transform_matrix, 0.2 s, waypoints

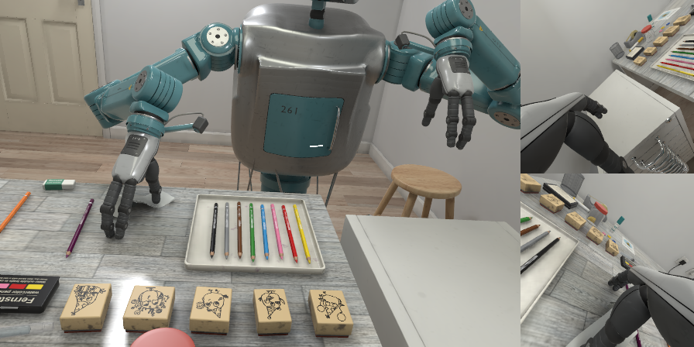R 609 -351 12, 2 -1 -100, 95 -32 3, 96, tips 17 -15 121, 22 109 123, 4 109 124. L 510 200 167, 0 0 -100, -100 0 0, 96, tips 15 12 123, 21 -106 124, 4 -106 125. Camera 1203 -201 380, -90 9 -42, 5 99 9
right matrix: 0.320 0.947 0.025 0.609 0.947 -0.320 -0.006 -0.351 0.002 0.025 -1.000 0.012; gripper: 0.096; thumb: 0.017 -0.015 0.121; index: 0.022 0.109 0.123; middle: 0.004 0.109 0.124
left matrix: 0.000 -1.000 0.000 0.510 -1.000 0.000 0.000 0.200 0.000 0.000 -1.000 0.167; gripper: 0.096; thumb: 0.015 0.012 0.123; index: 0.021 -0.106 0.124; middle: 0.004 -0.106 0.125

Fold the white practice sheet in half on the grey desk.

right matrix: 0.319 0.948 0.020 0.608 0.948 -0.319 -0.006 -0.350 0.001 0.021 -1.000 0.006; thumb: 0.017 -0.016 0.121; middle: 0.003 0.106 0.124
left matrix: 0.000 -1.000 0.000 0.510 -1.000 0.000 0.000 0.200 0.000 0.000 -1.000 0.166
